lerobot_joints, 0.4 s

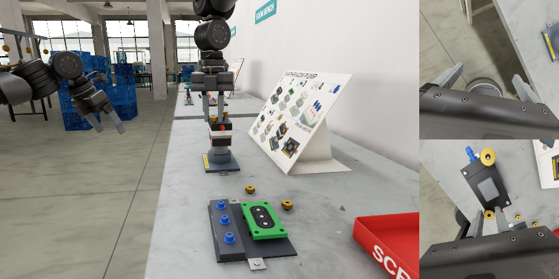R joints 81 15 -104 79 -72 -5 129, 552 -142 155, 0 0 -100, 42 -91 0, 26. L joints -6 2 -17 121 1 -90 16, 426 158 111, 40 -11 -91, -3 -99 11, 110. Torso joints 913. Base. Camera -7 -512 298, 79 54 -29, 56 -83 -2
{"right_j1.pos": 81.3, "right_j2.pos": 15.4, "right_j3.pos": -104.0, "right_j4.pos": 78.7, "right_j5.pos": -72.5, "right_j6.pos": -5.3, "right_j7.pos": 128.6, "right_grip.pos": 24, "left_j1.pos": -5.9, "left_j2.pos": 2.3, "left_j3.pos": -16.7, "left_j4.pos": 121.1, "left_j5.pos": 1.0, "left_j6.pos": -90.0, "left_j7.pos": 15.8, "left_grip.pos": 100, "t1.pos": 912.6, "forward.pos": 0.0, "left.pos": 0.0, "turn_left.pos": 0.0}

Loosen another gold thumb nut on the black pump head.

{"right_j1.pos": 79.0, "right_j2.pos": 16.0, "right_j3.pos": -99.2, "right_j4.pos": 77.9, "right_j5.pos": -75.8, "right_j6.pos": -7.8, "right_j7.pos": 165.9, "right_grip.pos": 0, "left_j1.pos": -5.9, "left_j2.pos": 2.2, "left_j3.pos": -16.7, "left_j4.pos": 121.3, "left_j5.pos": 1.0, "left_j6.pos": -90.2, "left_j7.pos": 15.8, "left_grip.pos": 100, "t1.pos": 912.0, "forward.pos": -0.3, "left.pos": 0.0, "turn_left.pos": 0.0}
